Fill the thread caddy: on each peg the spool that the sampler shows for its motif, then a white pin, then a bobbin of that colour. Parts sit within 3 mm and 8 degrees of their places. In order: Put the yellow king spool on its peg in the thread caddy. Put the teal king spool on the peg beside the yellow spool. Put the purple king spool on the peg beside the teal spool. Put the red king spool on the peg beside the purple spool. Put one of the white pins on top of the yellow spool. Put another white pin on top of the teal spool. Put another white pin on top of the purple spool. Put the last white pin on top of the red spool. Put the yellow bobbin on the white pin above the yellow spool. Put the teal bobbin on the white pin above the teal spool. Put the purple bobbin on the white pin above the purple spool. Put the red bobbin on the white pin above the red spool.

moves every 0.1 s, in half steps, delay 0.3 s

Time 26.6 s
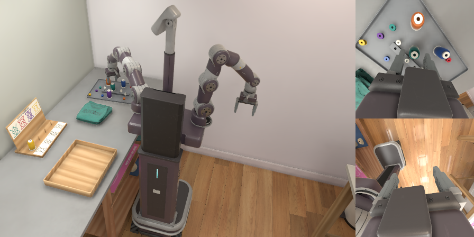C539 R616763600499600499597500477094e562664590 L391807740487596525588500547052e426715674

L501528497
L501524497
L501516497
L500506500
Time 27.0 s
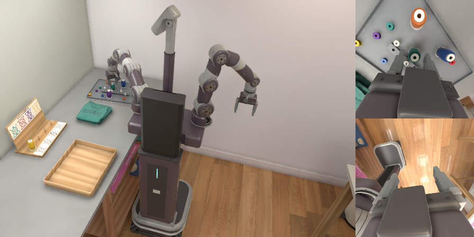C539 R616763600499600499597500477094e562664590 L391814740487596524588500547052e425720676

L500502500
hold
L501498497
L501496497502500499480
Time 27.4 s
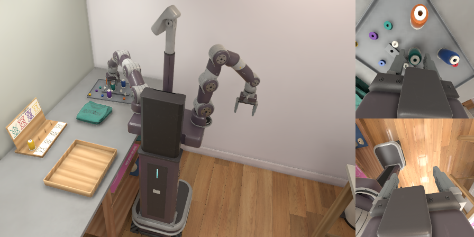C539 R616763600499600499597500477094e562664590 L391817740487596525588500547052e425722676

hold
hold
hold
hold
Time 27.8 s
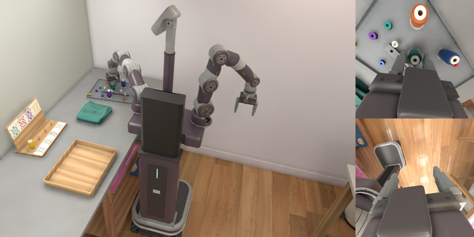C539 R616763600499600499597500477094e562664590 L391817740487596525588499547035e425722676

hold
L501472497500500500494
L498444492
L488420477501496502500
L478412455500490500500
L464420433499484498500
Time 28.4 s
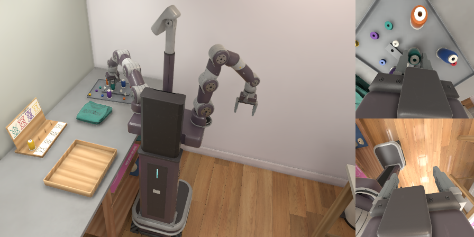C539 R616763600500600499597500477094e562664590 L391814740487596525588499547034e425721676

L455440418499480498500
L448460405500478500500
L445472403498478501500
L444484398497478499500
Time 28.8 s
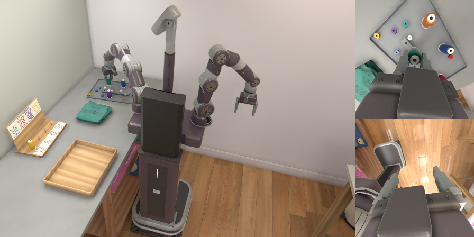C539 R616763600499600499597500477094e562664590 L383796727485596524583499556034e424703665

L443490396497476499500
L443496396498476501500
L443498399498476501500
L443500396498476501500
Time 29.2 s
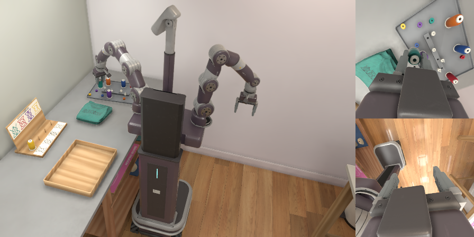C539 R616763600499600499597500477094e562664590 L371792706481596521573499569034e420695654

L443500396498476501500
L443500396498476501500
L444498398498476501500
L443498396498476501500
